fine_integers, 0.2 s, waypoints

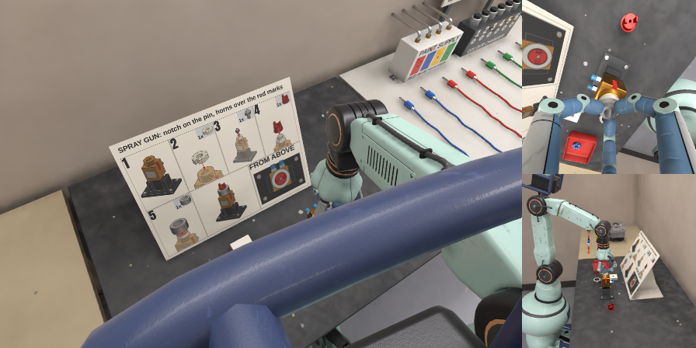R 273 -105 148, 0 0 -100, -98 20 0, 17, tips 0 -17 132, 15 8 132, -14 9 132. Camera 89 232 772, 44 -37 -82, -61 -79 2
27288,-10498,14821,-19810,24356,21,1725,0,-1674,13165,1490,773,13179,-1380,875,13180

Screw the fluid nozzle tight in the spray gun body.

27266,-10498,14831,-19804,24368,22,274,0,-676,12466,-209,71,11979,20,-227,11979
